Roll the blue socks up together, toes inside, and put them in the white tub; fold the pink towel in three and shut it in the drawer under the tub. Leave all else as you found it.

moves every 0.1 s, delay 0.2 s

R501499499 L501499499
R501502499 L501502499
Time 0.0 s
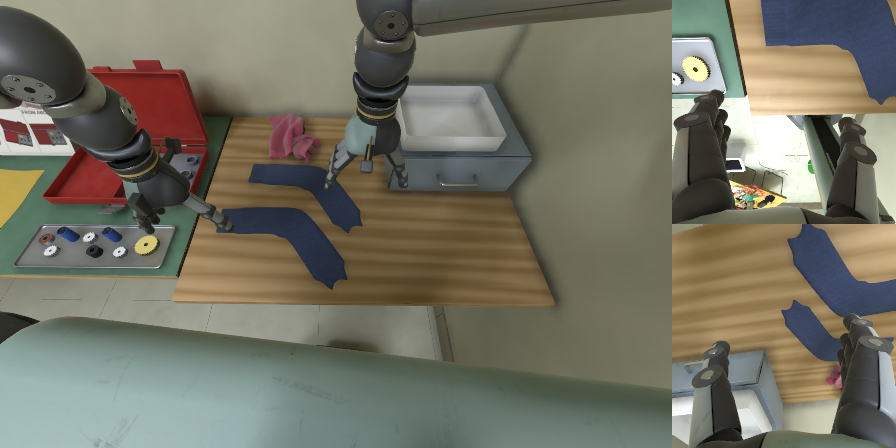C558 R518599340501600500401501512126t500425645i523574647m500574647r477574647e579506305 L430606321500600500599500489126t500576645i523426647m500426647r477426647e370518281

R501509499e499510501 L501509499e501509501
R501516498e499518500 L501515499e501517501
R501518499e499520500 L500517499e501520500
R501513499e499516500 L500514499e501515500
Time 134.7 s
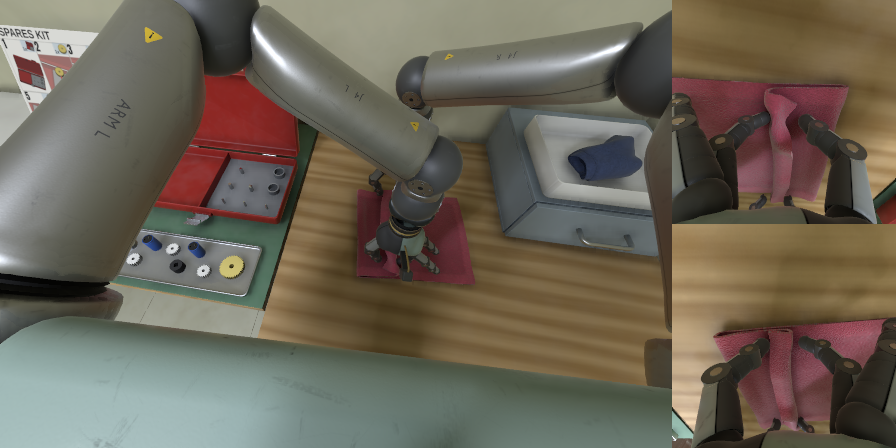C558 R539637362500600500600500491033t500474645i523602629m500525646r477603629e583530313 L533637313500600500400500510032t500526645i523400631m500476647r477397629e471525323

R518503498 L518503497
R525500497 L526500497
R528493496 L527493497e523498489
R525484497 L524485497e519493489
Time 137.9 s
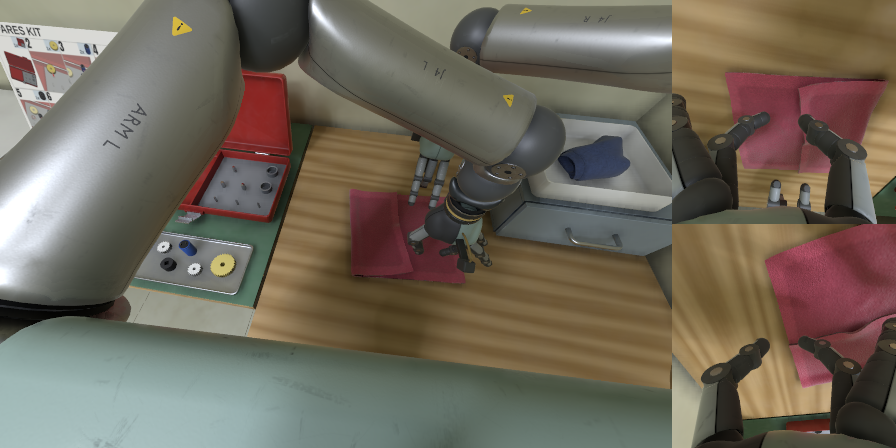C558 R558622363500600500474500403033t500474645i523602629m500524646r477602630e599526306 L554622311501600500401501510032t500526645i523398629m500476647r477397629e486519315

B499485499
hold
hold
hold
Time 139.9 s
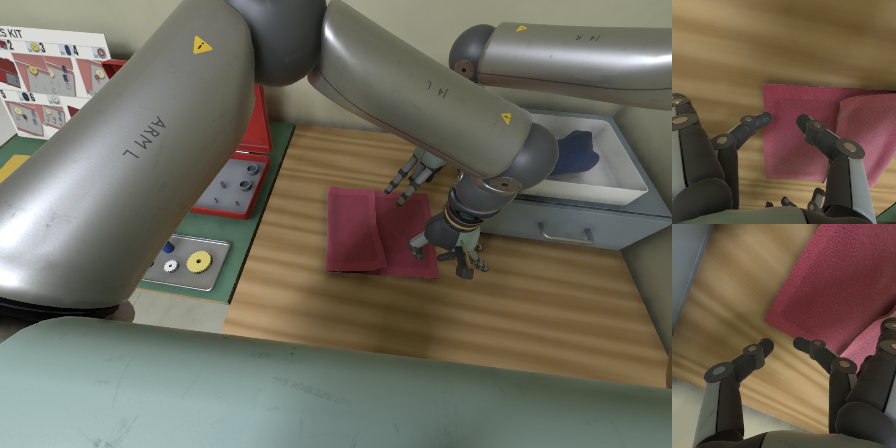C558 R558628362500600500412500453025t500478644i523602629m500520646r477600631e599532307 L554628310500600500400500509028t500524645i523399631m500478647r477400632e487523315

R499506498500528500500e498504502 L500505498
R500506498500527500500 L500506498i500497497
R501510498500522500500 L500510498
R500515498499516500500 L500515499
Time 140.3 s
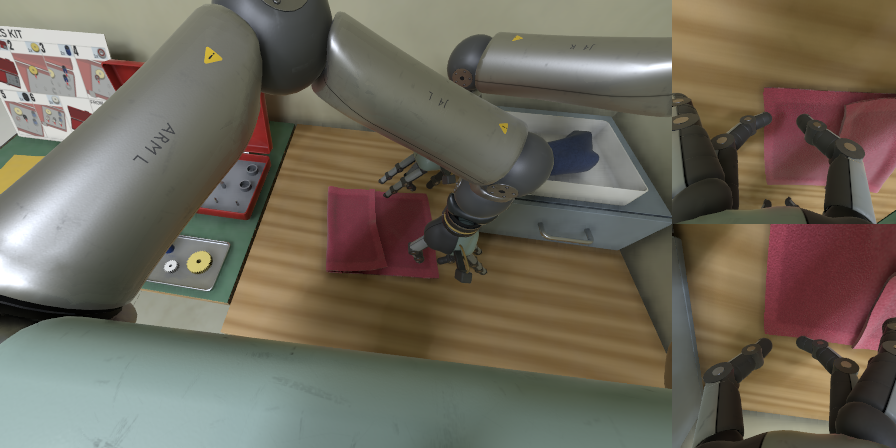C558 R558631362500600500401500489028t500477645i523602629m500522647r477602629e599533307 L555631310500600500400500509028t500524645i523399631m500478647r477400632e488525315

R499520499500509500500 L500520499
R499522499 L499522499
R499514498 L499514498
R499504499 L499504499
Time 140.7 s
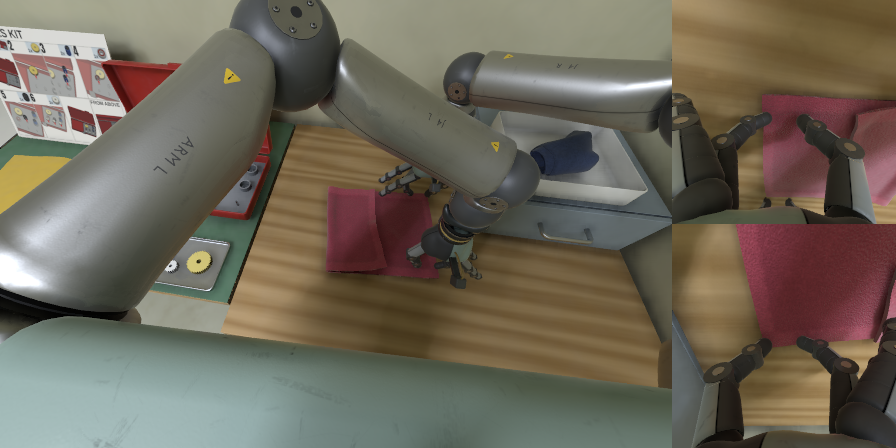C558 R559639362500600500400500509028t500477645i523602629m500522647r477603629e599538307 L555639310500600500400500509028t500524645i523399631m500478647r477400632e489529315

L498503499
hold
Rt500501500m500499500 L498502499500500500500t500498500i500498498m500500501r500497497
Rt500504500m500496500 Lt500495500m500503501
hold
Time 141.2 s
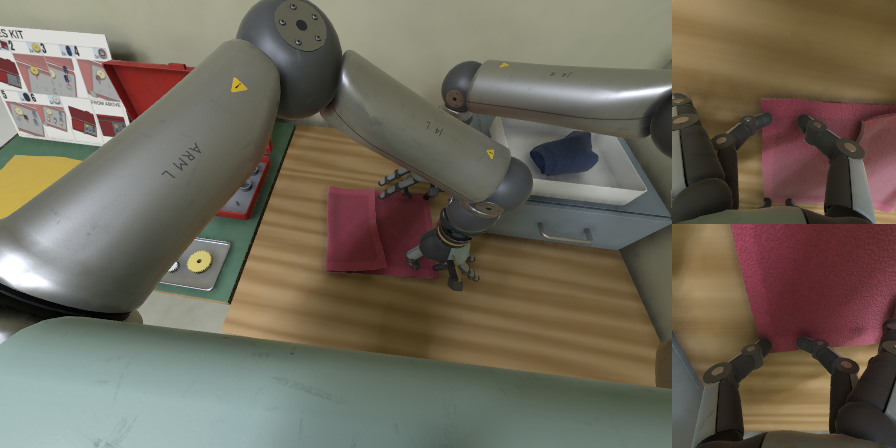C558 R559641362500600500400500509028t500477645i523602629m500522646r477603629e600540308 L555640310500600500400500509027t500523645i523400631m500479646r477400632e490531316

Lt500495500m500504500r500497497
Rt500504500m500496500 Lt500495500m500504500
Lt500495500m500504500
Rt500504501m500496501 Lt500495500
Lt500495500m500503501
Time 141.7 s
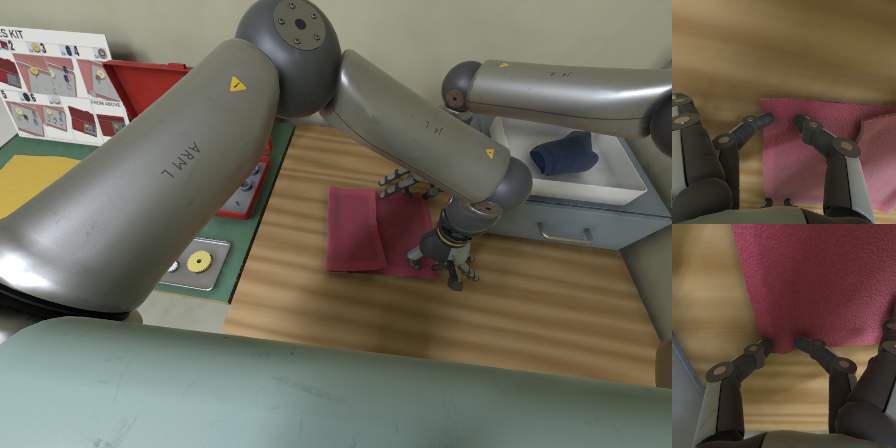C558 R559641362500600500400500509021t500480644i523602629m500518646r477603629e600540308 L555640310500600500400500509019t500519645i523400632m500482646r477401632e490531316

Rt500504500m500496500 Lt500495500m500503501
Rt500505500m500495500 Lt500495500m500504501
Rt500505500m500495500 L499503499t500495500m500504500
Rt500505500m500495500 Lt500495500m500504500
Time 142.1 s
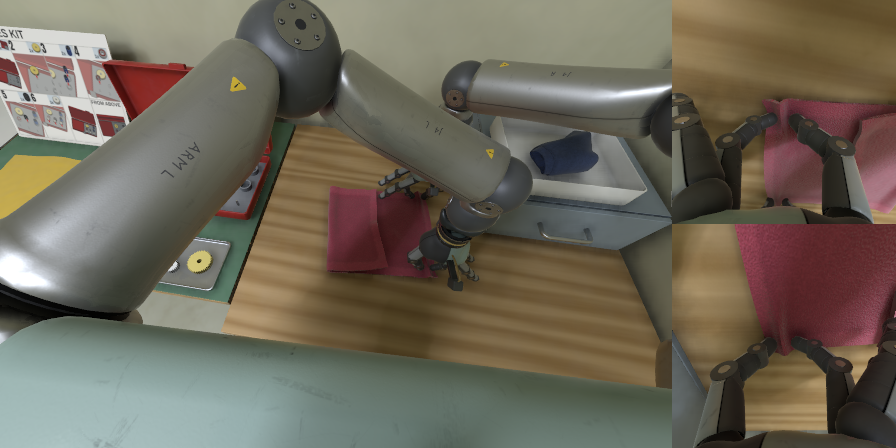C558 R559641362500600500400500509015t500483645i523602629m500515646r477603629e600540308 L555640310500600500400500509011t500514645i523400632m500485646r477401632e490531316

Rt500505500m500495500 Lt500495500m500504500
Rt500505500m500495500 Lt500495500
Rt500505500m500495500 Lt500501500m500504501
Rt500501500m500499500 Lt500493497i500498498m500509496r500497497
Rt500513494i500499501m500481491r500497502 Lt500481490i500501500m500527485r500499499
Rt500524486i500497503m500465478r500494505 Lt500470482i500503503m500540472r500502502
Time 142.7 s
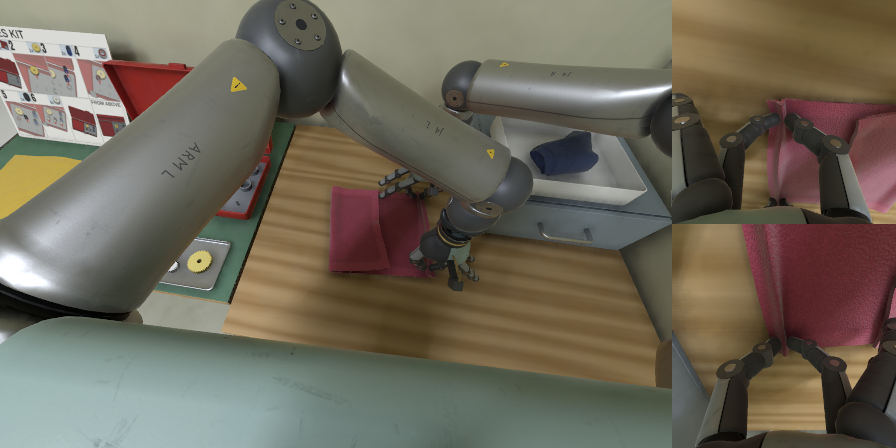C558 R559640362500600500400500509004t500489645i523602629m500510647r477603629e600540308 L555640310500600500400500509004t500510645i523400632m500489647r477401632e490531316

Rt500532479i500494505m500455465r500494505 Lt500469480i500505504m500542468r500505504
Ri500494505m500456466r500494505 Li500505504r500506504
Ri500494505r500494505 Li500505504r500506504
Ri500494505m500456467r500493505 Li500505503r500505503
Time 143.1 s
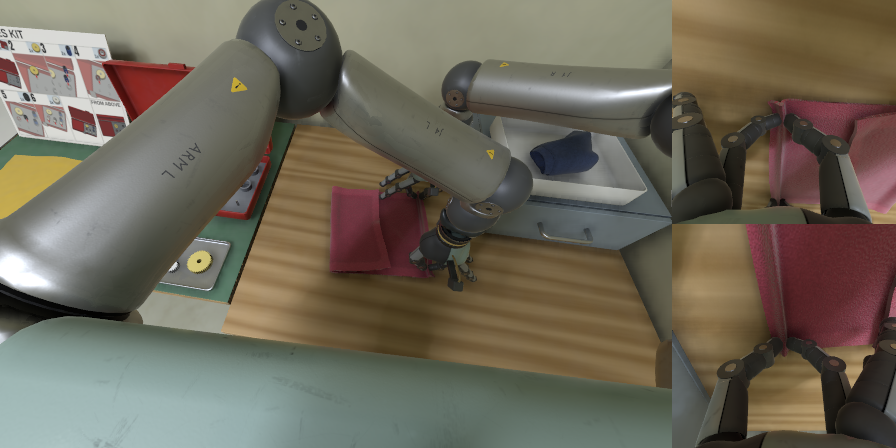C558 R559641362500600500400500509002t500490644i523600631m500509646r477598633e600540308 L555640310500600500400500509000t500508644i523404635m500491645r477404635e490532316

Ri500493505r500493504 Lr500507504
Ri500493504r500493504 Li500503502r500507504
Ri500493504r500493504 Li500505503r500507504
R498499499i500493504r500493504 L497499500i500506503r500506503
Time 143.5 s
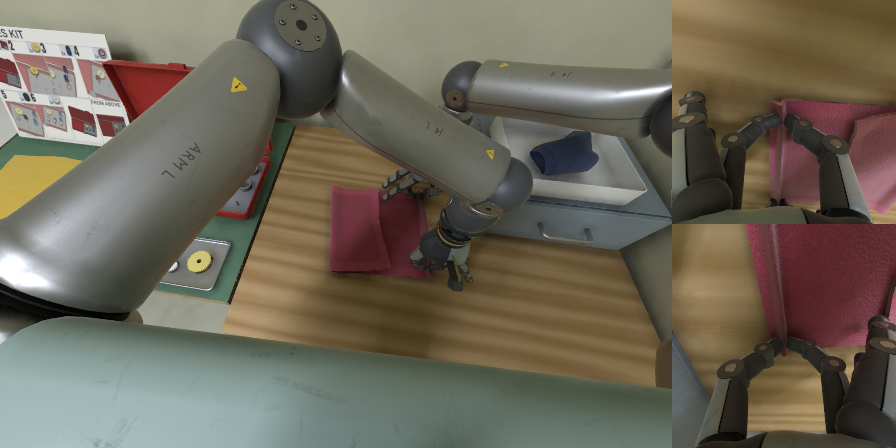C558 R559641362500600500400500509001t500490644i523591638m500509646r477589640e600540308 L555640310500600500400500509000t500508644i523411640m500491645r477413641e490532316

R491486499i500493504r500493504 L491486500i500503502
R482472500i500493504e489482503 L483472500i500503502r500503501
R475465500i500494503r500496501e483474504 L477466500i500503501r500503501
R472467500e479476505 L473469500i500501500
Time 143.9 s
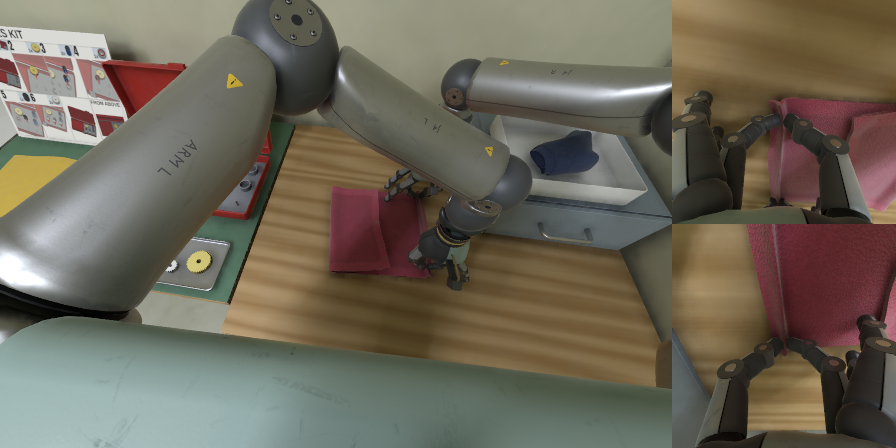C558 R556637362500600500400500509001t500490644i523583643m500509646r477581644e597536308 L553636310500600500400500509000t500508644i523415642m500491645r477420644e485527317

R468474501r500498500e475483507 L469475501i500501500
R464482502e469487509 L466482502i500503501
R461491502e466490509 L464490503
R460497502e464497510 L462498502i500504501
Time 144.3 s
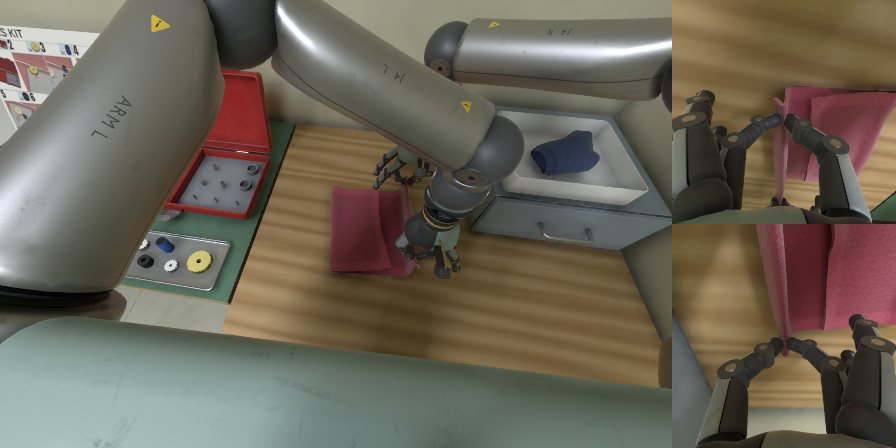C558 R544624363500600500400500509001t500490644i523578645m500509646r477577645e588528311 L541624311500600500400500509000t500508644i523418643m500491645r477422645e472519321

R461506502e466506510 L462506501i500502501
R462512502 L464512501
R465517501 L466517502
R468518501 L470519501
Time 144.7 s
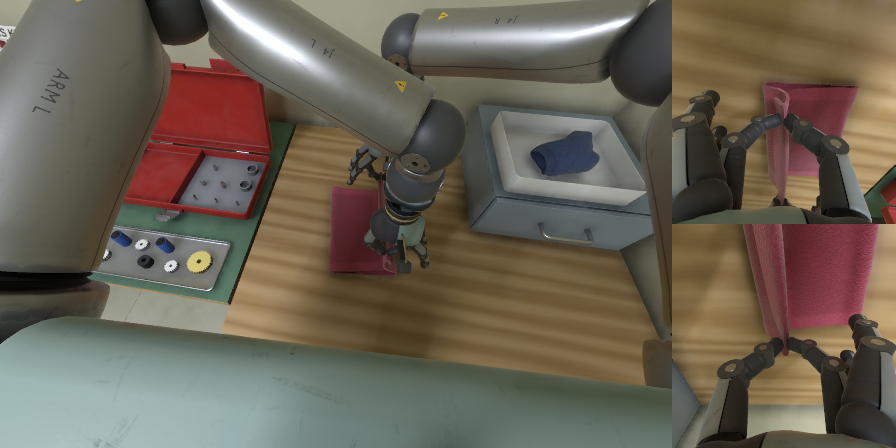C558 R527625365500600500400500509001t500490644i523578645m500509646r477577645e573529315 L525625312500600500400500509000t500508644i523422645m500491645r477422645e459518325

R473520501 L474520501
R478519500 L479519500
R487512499 L488512500
L496503499
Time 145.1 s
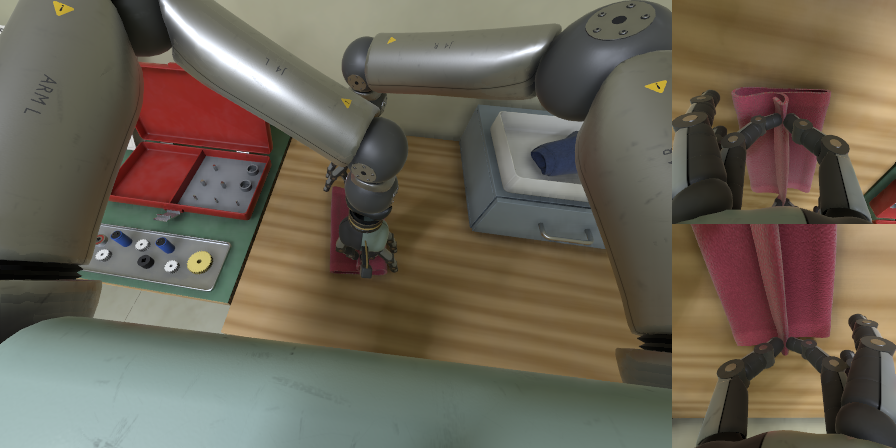C558 R514634365500600500400500509001t500490644i523578645m500509646r477577645e562536317 L513634313500600500400500509000t500508644i523422645m500491645r477422645e450524328

R501499499
R501499499
hold
hold
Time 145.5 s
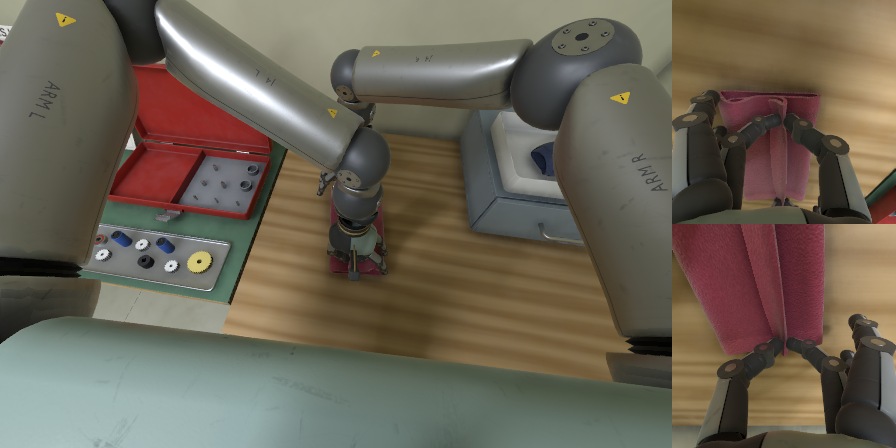C558 R512636366500600500400500509001t500490644i523578645m500509646r477577645e561536317 L510635313500600500400500509000t500508644i523422645m500491645r477422645e449524328

R501500499 L501500499
R502500499 L502500499
hold
hold
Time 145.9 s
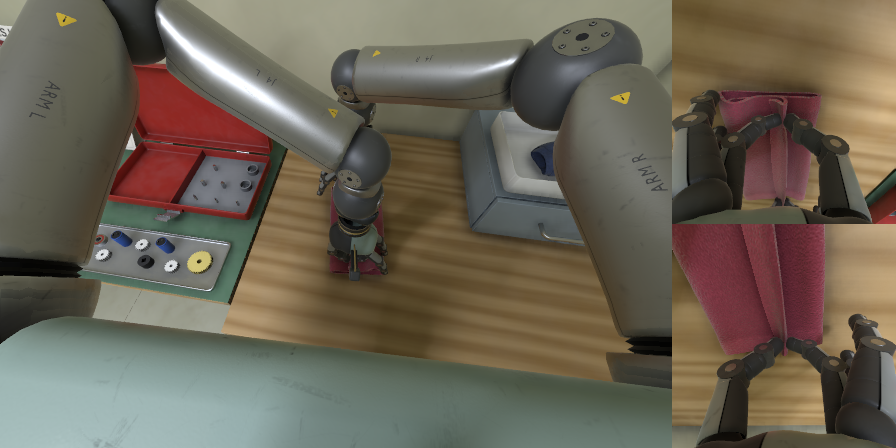C558 R512636366500600500400500509001t500490644i523578645m500509646r477577645e561536317 L511636313500600500400500509000t500508644i523422645m500491645r477422645e449524328

hold
R500499499499500500500t500527484i500502499m500460472r500503499 Lt500474483i500498499m500538473r500498499
Rt500511493i500511494m500479488r500510495 Lt500490493i500488494m500520489r500489494
Rt500491500i500517490m500505499r500517491 Lt500510499i500486492m500495499r500482489
Rt500484501i500517489m500515501r500520488 Lt500517501i500483490m500485502r500483489
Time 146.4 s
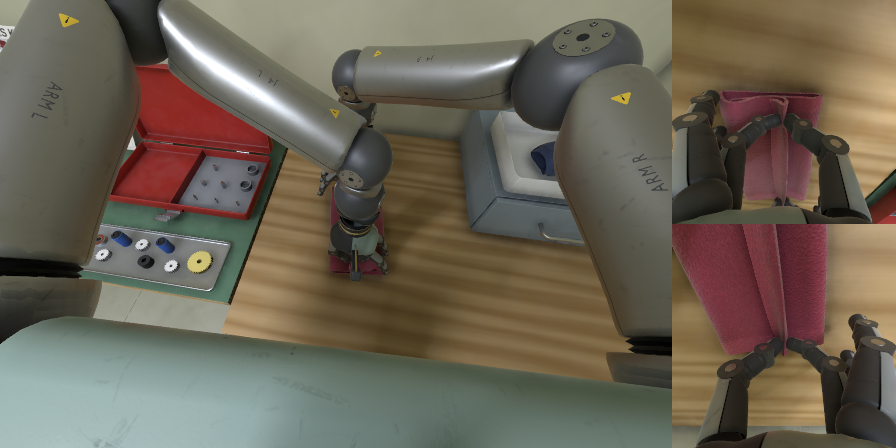C558 R513636366500600499400500509001t500490644i523579645m500509646r477579644e561537317 L511636313500600500400500509000t500508644i523421645m500491645r477421644e450524328

Rt500483501i500515489m500517501r500516489 Lt500518501i500487491m500483502r500487491
Rt500488501 Lt500513501i500489491m500487502
Rt500495500m500505500r500504496 Lt500506500m500495500r500495497
Rt500499500 Lt500501500m500499500r500496497
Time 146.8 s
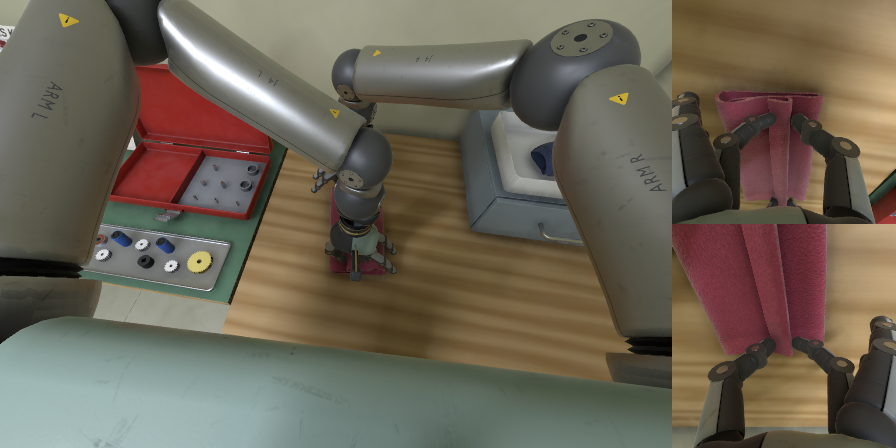C558 R513636366500600499400500509024t500479645i523597634m500520646r477599633e561537317 L511636313500600500400500509023t500521644i523404635m500480646r477403634e450524328

Rm500499500r500503497 Li500496496m500501500
Li500496496
R499501498 L499501499
R496504499 L496503499
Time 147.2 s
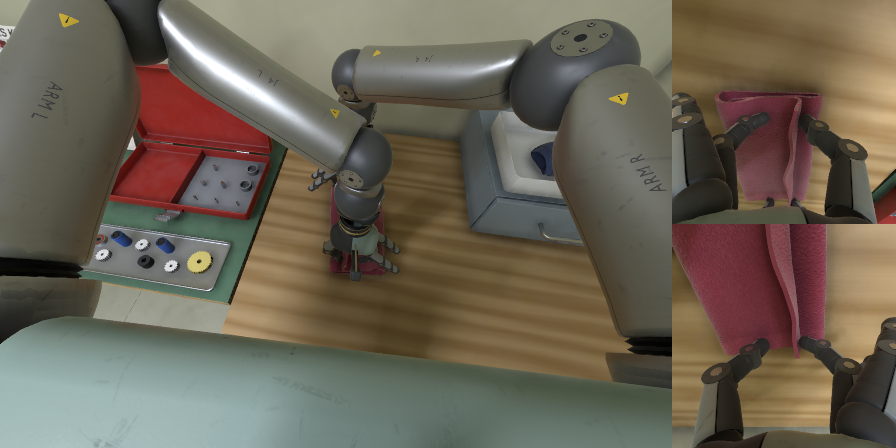C558 R512636366500600499400500509033t500474645i523602630m500525646r477599632e561537317 L511636313500600500400500509033t500526645i523402633m500476647r477397629e450524328

R489504500 L489503500
R481503500 L481502501i500496496
R475499500r500504496 L475499500
R472495500t500501500 L472495501
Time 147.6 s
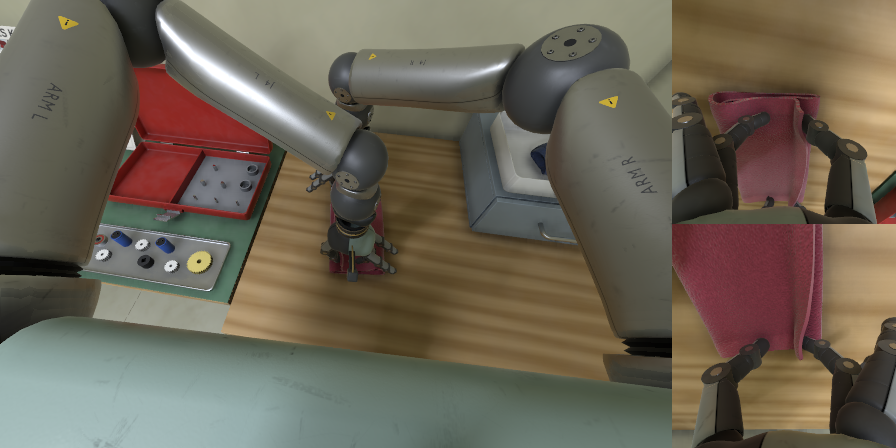C558 R510637366500600499400500509033t500474645i523602630m500524646r477600632e558538317 L509637314500600500400500509032t500526645i523402633m500476647r477397629e447525328

R476484500 L475484501
R485468499 L482469501i500496496
R502461495501496500500e505474497 L487462502500501500500e476473487
R522466489501488500500e527472498 L486467504500504500500
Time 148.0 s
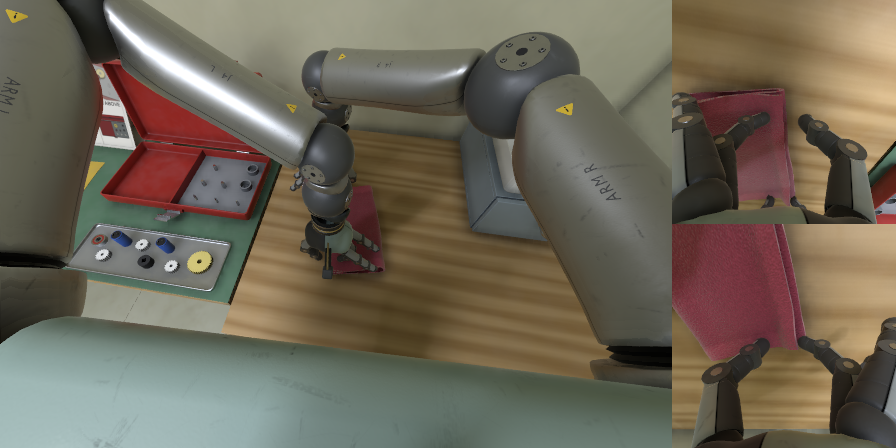C558 R499633367500600499400500509032t500474645i523602630m500524646r477600632e548536316 L497632315500600500400500509032t500526645i523402633m500476647r477397629e434520326

R536474484500482500500e542474497 L484475507500506501500
R543479482499480500500e547476494 L482480510499507501500i500496496
R547482480499479500500e549478491 L480482510499507500500
R548482479500478500500e549479487 L478482510500507500500
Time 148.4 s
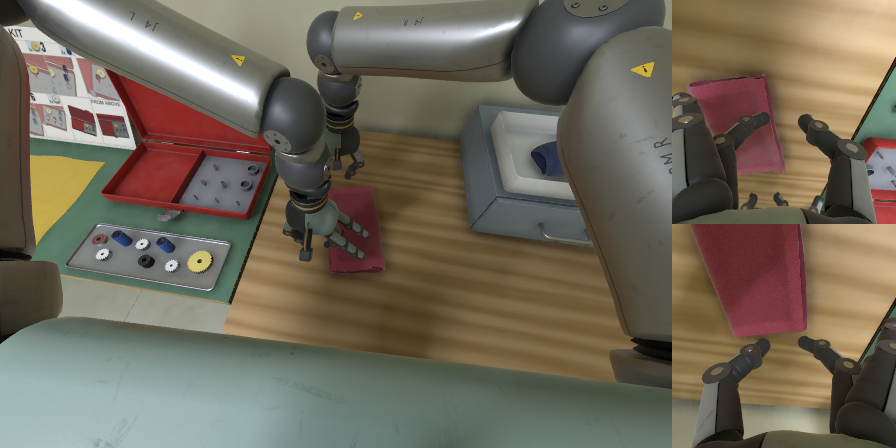C558 R508619362500600500401500489032t500474645i523602630m500524646r477600632e564524314 L490619318500600501401500516032t500526645i523402633m500476647r477397629e422511321

R546482480500478500500e545480484 L479482509500508501500
R546481480500479500500 L480482509500508501500i500496496
R546481480500479499500 L480483510500507500500
R547482480499478499500 L479483511500507500500
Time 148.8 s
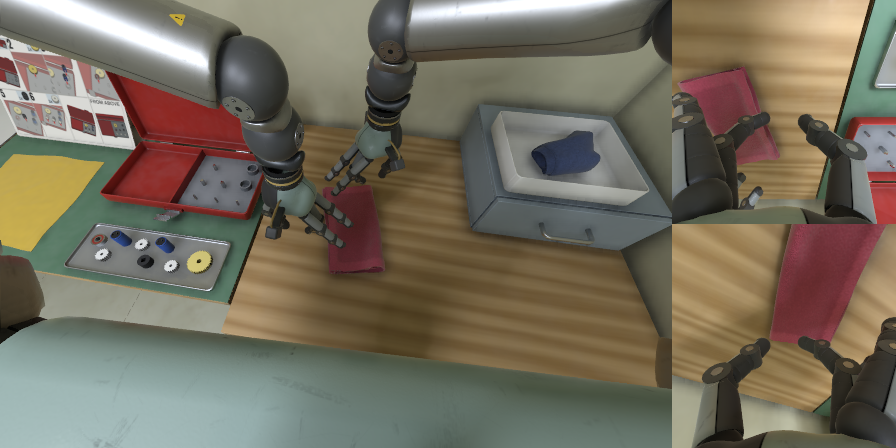C558 R526612354500600500408500461032t500474645i523602630m500524646r477600632e581516309 L481612322500600500403500526032t500526645i523402634m500476647r477397629e414508316

R547482480499479499500 L479483510500507500500
R547482480500479500500e536486471 L479482510500508501500i500496497
R536486484500483500500 L484486507500506501500
R516493491 L493493503
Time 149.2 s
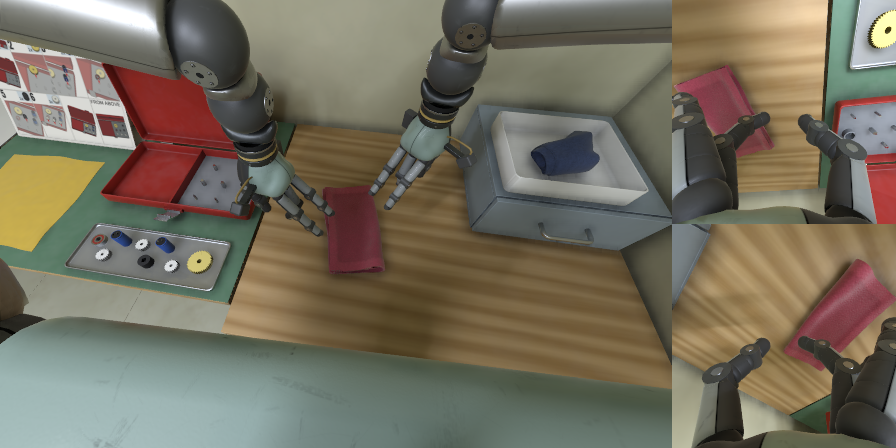C558 R546605345500600500425500433032t500474645i523602630m500524646r477600632e599509298 L472605327501600500407501536032t500526645i523403634m500476647r477397629e404506310

R503498498499498499500 Li500496496
hold
R499500500 Li500496497
Li500497498 B500500497
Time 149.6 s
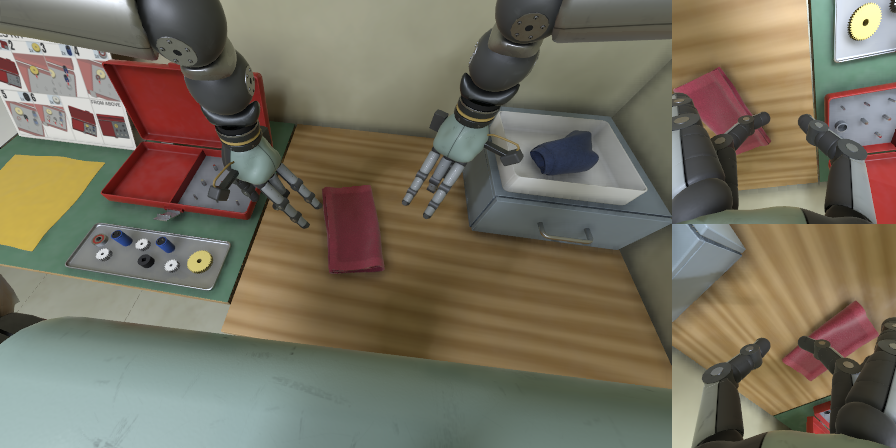C558 R556601342500600500437500423032t500474645i523602630m500524646r477600632e606506292 L468601330500600500409500541032t500526645i523400632m500476647r477397629e400505307

Li500497497 B498501490
B496502479
Li500498498 B495503468
B494505458
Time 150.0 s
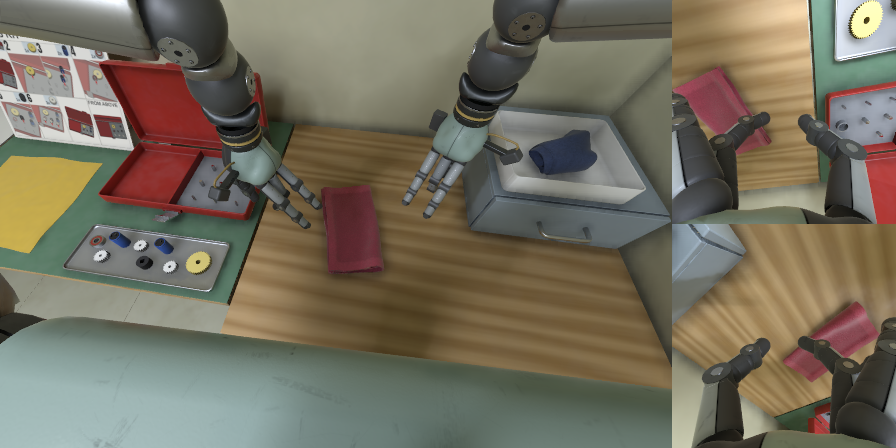C558 R556601341500600499437500423032t500474645i523602630m500524646r477600632e606506290 L468601329500600500409500541032t500526645i523399631m500476647r477397629e401505308

B492506449
B490506441
L500499498 B490507435
B489508429
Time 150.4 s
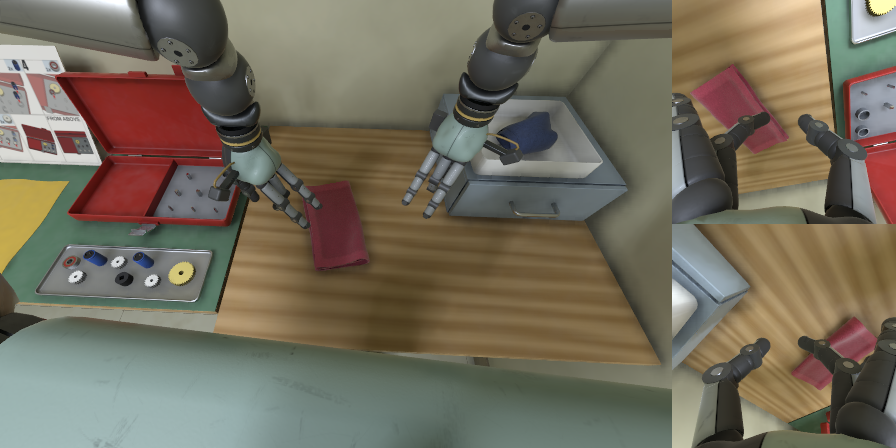C558 R556601341500600499437500423032t500474645i523602630m500524646r477600632e606506292 L468601329500600500409500541032t500526645i523399631m500476647r477397629e400505307

R500499499 B488508424
B488508422
B488509422
B488509422
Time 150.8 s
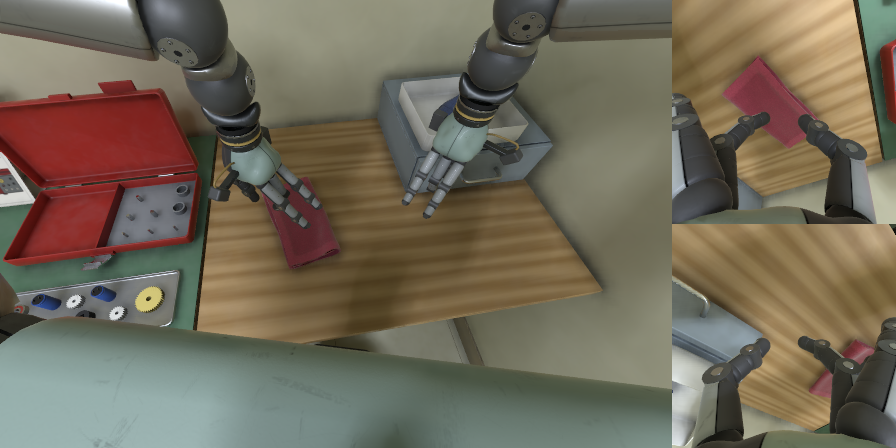C558 R556601341500600499437500423032t500474645i523602630m500524646r477600632e606506292 L468601329500600500409500541032t500526645i523399631m500476647r477397629e400505307

B488509425
B489508430
B490507435
B491506441
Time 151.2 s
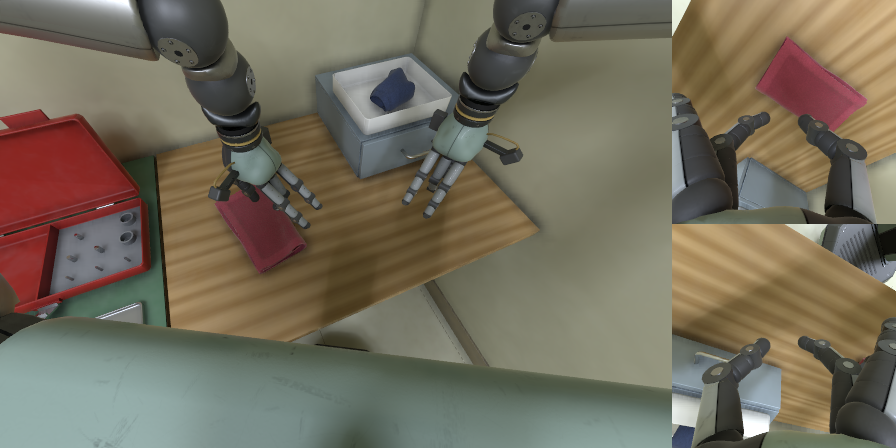C558 R556601341500600500437500423032t500474645i523602630m500524646r477600632e607506289 L468601329500600500409500541032t500526645i523399631m500476647r477397629e402505309

B492505449
B494505458
B495504468
B497502479
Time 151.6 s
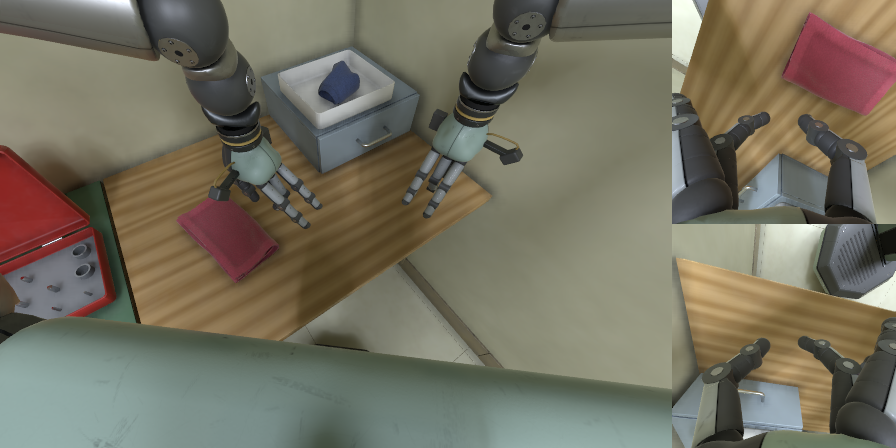C558 R556601341500600500437500423032t500474645i523602630m500524646r477600632e606506292 L468601330500600500409500541032t500526645i523399631m500476647r477397629e400505307

B498501490
hold
hold
hold
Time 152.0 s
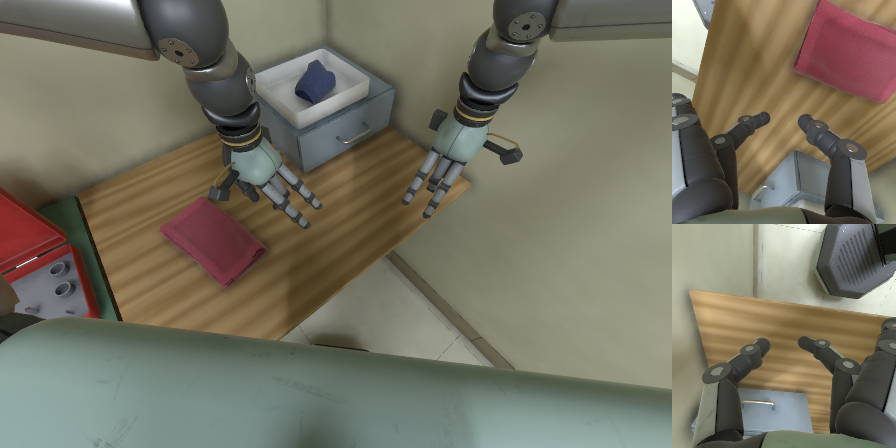C558 R556601342500600500437500423032t500474645i523602630m500524646r477600632e606506292 L468601330500600500409500541032t500526645i523399631m500476647r477397629e400505307

Lt500504502i500500499m500496501r500502502
Lt500518505i500508506m500482504r500510508
Lt500533504i500516511m500469503r500519513
Lt500543499i500521512m500459499r500521513
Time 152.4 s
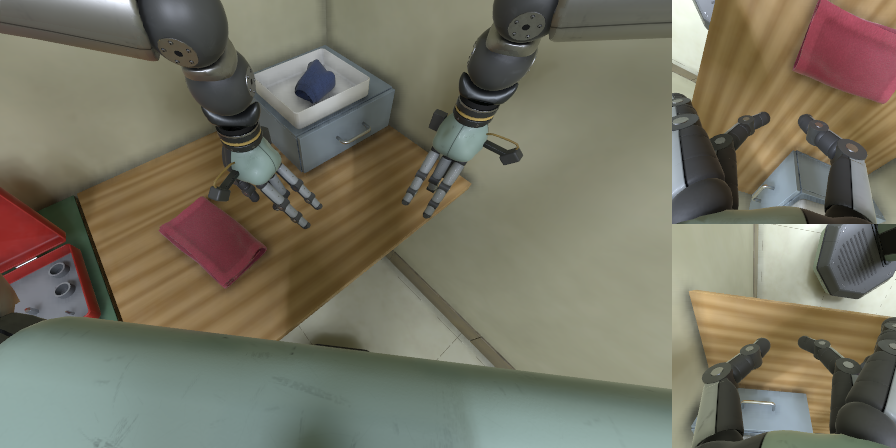C558 R556601341500600499437500423032t500474645i523602630m500524646r477600632e606506292 L468601329500600500409500541036t500528646i523401632m500474647r477398630e400505307

Li500513507r500520510
Li500505502m500479496
Lt500511497i500499498
Lt500506498i500496497
